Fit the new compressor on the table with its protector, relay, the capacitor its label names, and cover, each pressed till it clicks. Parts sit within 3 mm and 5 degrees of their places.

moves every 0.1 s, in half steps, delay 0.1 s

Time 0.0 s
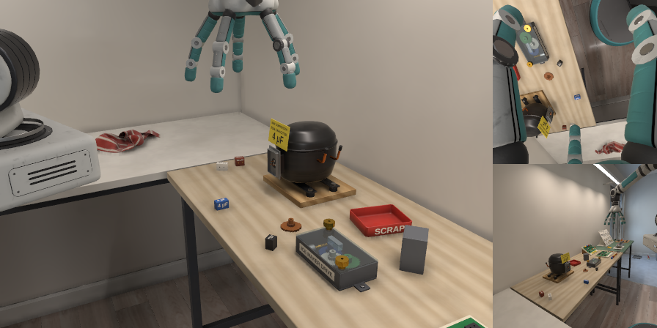C521 R503530433500600500428500569158t500410647i585472647m553573647r447573647l415472647e407437425

hold
B504503500
B515509500
B526515500
R503500511 B532518500
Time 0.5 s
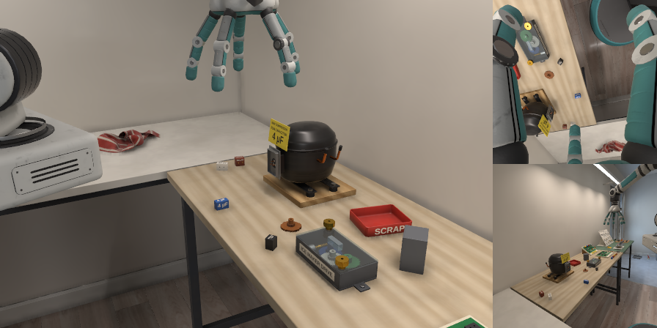C521 R504530436500600501428500569158t500410647i585472647m553573647r447573647l415472647e407437427

B528517500
B517511500
hold
hold
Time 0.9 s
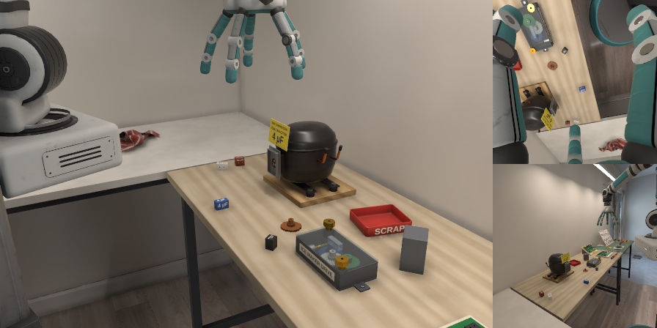C521 R507530450500600499428500569158t500410647i585472647m553573647r447573647l415472647e410437441

hold
hold
hold
hold
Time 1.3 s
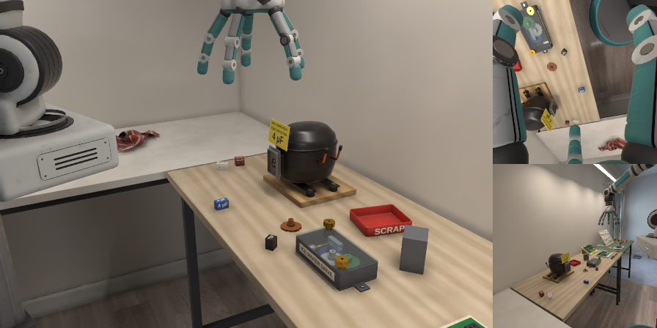C521 R507530448500600500428500569158t500410647i585472647m553573647r447573647l415472647e410437440

hold
hold
hold
R501510503500512500500t500503500i497501500m498497500r502497500l503501500
R499520509500524500500t500507500i493502500m496494500r504494500l507502500
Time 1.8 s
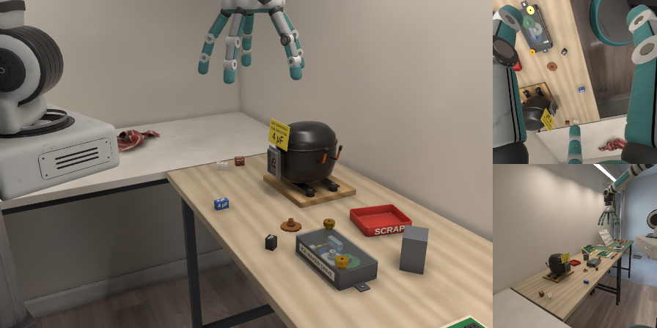C521 R507530448500600500429500570158t500410647i585472647m553573647r447573647l415472647e411437440

R499532513500536500500t500510500i491503500m495492500r505492500l509503500
R499540513500546500500t500510500i490503500m494492500r506492500l510503500
R500544516500552500500t500509500i490503500m494492500r506492500l510503500
R501548519500554500500t500506500i490503500m494492500r506492500l510503500
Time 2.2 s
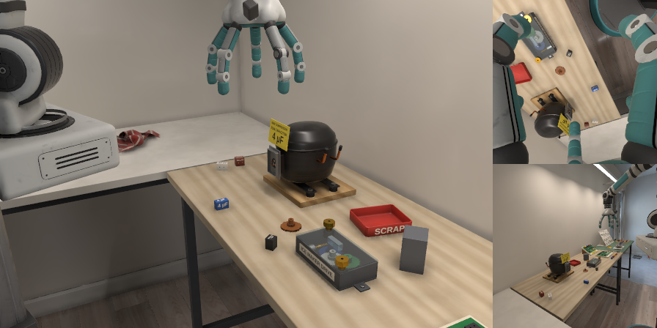C521 R507536451500600500448500586143t500421647i575475647m547564647r453564647l425475647e413437441

R501548519500554500500t500505500i490504500m494491500r506491500l510503500
R501548519500556500500t500505500i490504500m494491500r506491500l510504500
R498548520499556502500t500507500i490504500m493491500r507491500l510504500
R499548518499556502500t500508500i489503500m493491500r507491500l510504500
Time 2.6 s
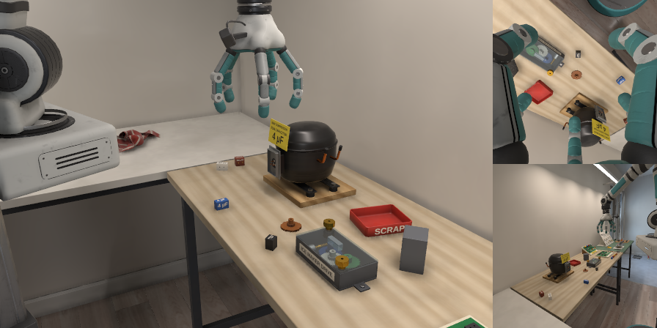C521 R507547456499600499488500599120t500429647i563480647m539554647r461554647l437479647e419437442

R501548519500556500500t500508500i489503500m493491500r507491500l511503500
R501548519500556500500t500508500i489503500m493491500r507491500l511503500
R499550518500556500500t500509500i489504500m493491500r507491500l511503500
R499548518500558500500t500509500i489504500m493491500r507491500l511504500
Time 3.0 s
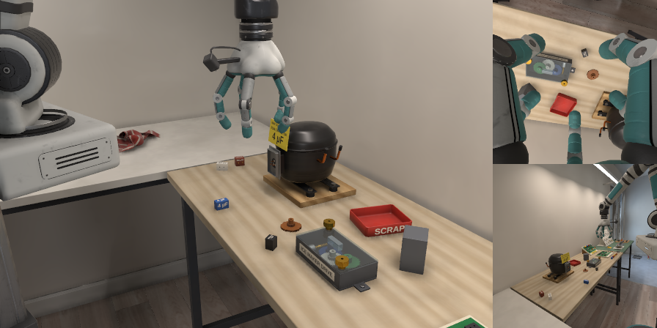C521 R507558460498600499530501595096t500439647i551483647m531543647r469543647l449483647e426438443

R499548518498558499500t500509500i489504500m493490500r507490500l511504500
R499548518498556499500t500509500i494502500m497495500r503495500l506502500
R500548521500556500500t500510500i495501500m497496500r503496500l505502500
R501548519501556498500t500511500
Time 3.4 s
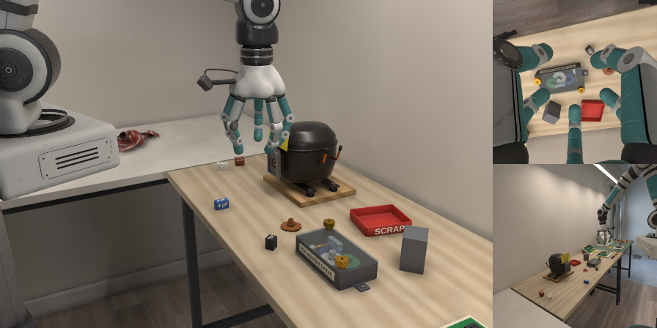C521 R507569464498600499568502573071t500450647i539488647m524533647r476533647l461487647e434440446

R499548518499556497500t500505499i492502498m495493498r505493498l508503498
R499548518498556499500t500517494i476508490m485479490r515479490l525508490
R499548518500556500500t500503500i501500500m501501500r500501500l499499500
R499548518501558498500
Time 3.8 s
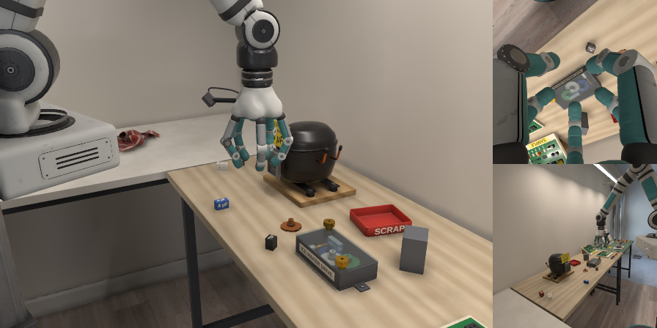C521 R507580469498600499592502538049t500462645i528490644m518524644r482524644l471491644e442443450

R498546520499558497500m508511504r492511504
R498546520499556497500
R499548518501556498500
R500548516501556498500
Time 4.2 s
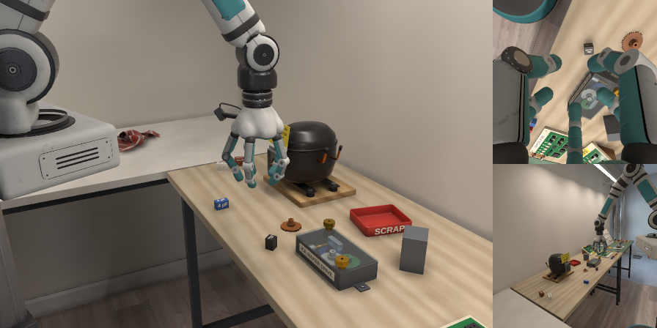C521 R507591473499600499600501496059t500462647i535489647m522530646r478530646l464488647e450447454

R500550516501550498500
R499552513501540498500
R498556508501528498500
R498558503501518498500
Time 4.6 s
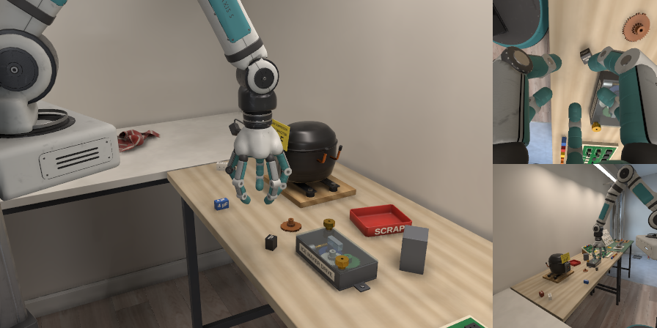C521 R507603477499600499591500459060t500462647i536488647m522531646r478531646l464488647e458453458

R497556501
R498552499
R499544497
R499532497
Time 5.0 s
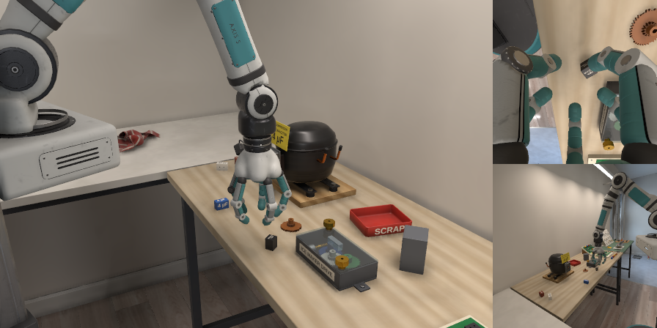C521 R507617478500600500588500452060t500462647i536488647m522531646r478531646l464488647e468463463

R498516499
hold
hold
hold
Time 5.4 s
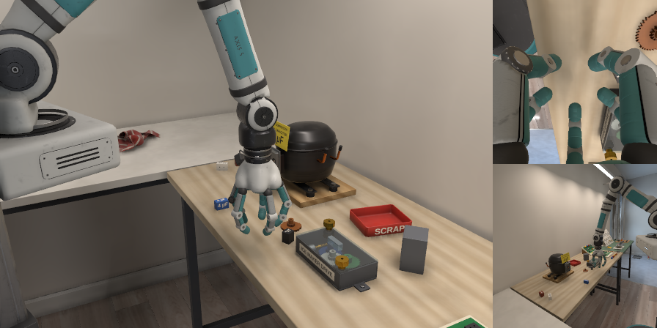C521 R507620478500600500588500452060t500462647i536488647m522531646r478531646l464488647e469464463

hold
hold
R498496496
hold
